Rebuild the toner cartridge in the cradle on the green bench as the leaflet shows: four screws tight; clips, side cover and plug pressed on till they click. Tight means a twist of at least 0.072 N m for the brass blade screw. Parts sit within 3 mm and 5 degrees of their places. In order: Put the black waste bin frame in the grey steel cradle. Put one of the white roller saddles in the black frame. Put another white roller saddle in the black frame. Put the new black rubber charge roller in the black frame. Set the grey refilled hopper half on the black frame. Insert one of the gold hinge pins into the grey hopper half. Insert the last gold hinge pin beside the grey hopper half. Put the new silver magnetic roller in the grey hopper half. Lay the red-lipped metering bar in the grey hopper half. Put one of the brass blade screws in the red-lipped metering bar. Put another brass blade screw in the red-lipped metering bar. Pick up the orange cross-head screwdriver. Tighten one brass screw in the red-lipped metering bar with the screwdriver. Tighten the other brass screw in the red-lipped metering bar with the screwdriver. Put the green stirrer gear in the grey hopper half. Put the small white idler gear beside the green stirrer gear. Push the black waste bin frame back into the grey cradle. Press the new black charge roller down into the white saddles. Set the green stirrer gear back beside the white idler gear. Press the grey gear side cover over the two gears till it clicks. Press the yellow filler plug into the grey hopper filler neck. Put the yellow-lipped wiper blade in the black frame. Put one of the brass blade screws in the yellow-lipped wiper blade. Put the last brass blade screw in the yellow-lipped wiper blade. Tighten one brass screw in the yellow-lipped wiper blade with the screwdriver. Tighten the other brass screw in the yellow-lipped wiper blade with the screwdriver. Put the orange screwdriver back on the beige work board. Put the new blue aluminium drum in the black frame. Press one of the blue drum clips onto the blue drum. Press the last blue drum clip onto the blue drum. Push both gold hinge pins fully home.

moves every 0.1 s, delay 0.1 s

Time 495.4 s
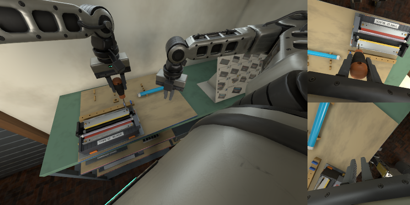C552 R517591328499600500593501463013e589526324 L466573324500600498401500484033e430506264 E462551

L499505499499562500500
L500505499499563500500
L499505499499563500500
L499505499499562500500
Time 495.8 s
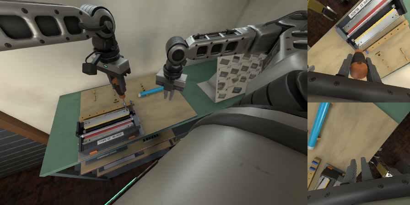C552 R517591328499600500593501463013e589526324 L466573323498600499426499567033e428509264 E462551

L499505500499562500500
L499505500499563500500
L499505500499563500500
L499505500499563500500
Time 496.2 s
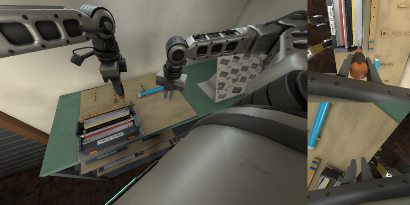C552 R517591328499600500593501463013e589526324 L466573324498600501506500600033e426512264 E462551

L499505500499563500500
L499505500499563500500
L499505500499563500500e497506500
L499505500499563500500e498504500
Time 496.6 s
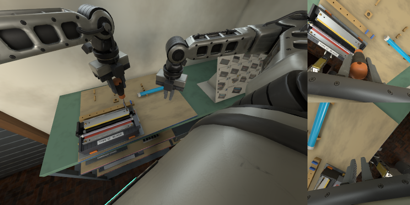C552 R517591328499600500593501463013e589526324 L466573324499600502581500558033e425515264 E462551

L500505500499563500500
L500505500499559500500
L500505500499539500500
hold
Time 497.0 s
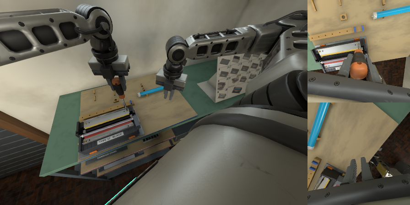C552 R517591328499600500593501463013e589526324 L466573324500600502599500488033e424516264 E462551

L500505500500505501500
hold
hold
R496499500498495501533 L499505500500496500500
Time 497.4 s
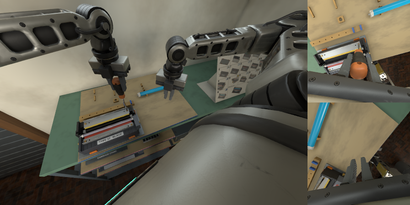C552 R517591328499600500593501462013e589526324 L466573324500600502599500485033e424516264 E462551

R491497500497489503500 L499504500500491500500
R484494499495481507500 L499498500500493500500
R479491498493475509500 L499492500499497500500
R476489498492470511500 L499491499500494499500
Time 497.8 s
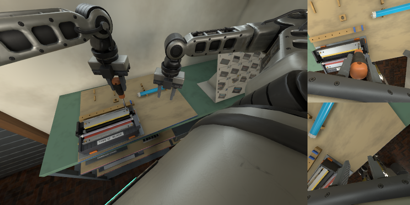C552 R511588327492599492599507487046e587526325 L466572324500600502600500495033e424515264 E462551

R474489497492466513500 L499496498501487498500
R474488497493465515500e489495507 L498499498501478497500
R473488497494466516500e488495508 L496499497501470495500
R473488497496467518500e486499508 L496499496501465494500
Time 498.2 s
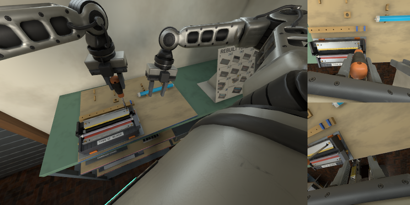C552 R500584326480595474590528534046e582524328 L465571323504600503597496525033e421515262 E462551

R473488496496467519500e487501508 L496499496501462493500
R474487497497468521500e485502508 L496499497500461493500
R474487497498469522500e487502507 L496499496500460493500
R474487497500470524500 L496499496499460492500
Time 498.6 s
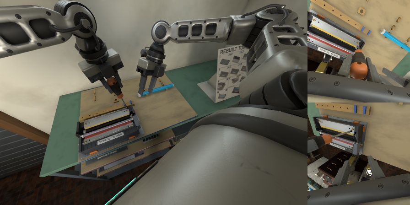C552 R488578324469585458553553567046e576525332 L463571321510599509567487573033e415514258 E462551

R473487497500471525500 L496499496498461491500
R473486498501472526500 L496498496497461490500
R474487498502473528500 L495499496497461490500
R474486497503475529500 L495499496496461490500
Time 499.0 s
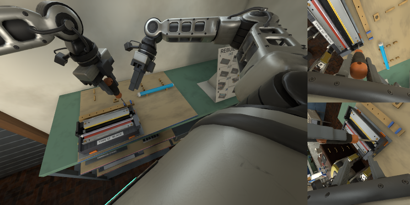C552 R477572323459572443499562579046e569528335 L461570319518597514513484598033e409513254 E462551

R474486497503476530500 L496499496495462489500e489495490
R474486498504478531500 L496499496495462489500
R475487498504480531500 L496499496494462489500
R477488498504482529500 L496498496493462488500
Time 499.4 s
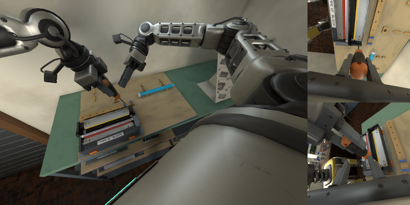C552 R466566322452554431448546573046e561534337 L460570318524595518457494590033e404512249 E462551

R480489498504485526500 L496498496493462488500
R486492499503489520500 L496498496492463487500
R491494499502493513500 L496499496491463486500
R496497500501497506500 L495499496491463486500
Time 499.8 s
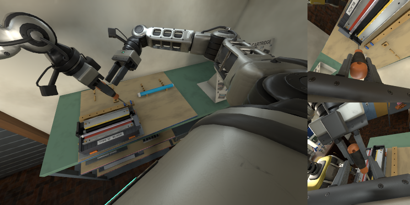C552 R460563322450543425426524563046e555539338 L458569316531592523417515553033e400511244 E462551

R498499500501499502500 L495498496491464486500e492495488
L496498496490464486500e493493488
R500500500500500500500 L496498496489464485500e493495488
Re501497500 L496498496488465484500e493497488
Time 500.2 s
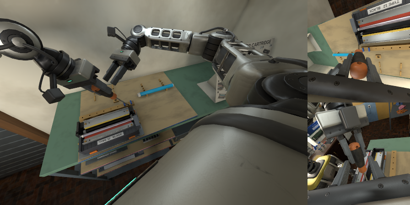C552 R459562322450542425425522562046e554539338 L456569314537589528408538500033e396509239 E462551

L496498496488466483500e493497488
L496498496487466483500
L496498496487466483500
L495499496486466483500
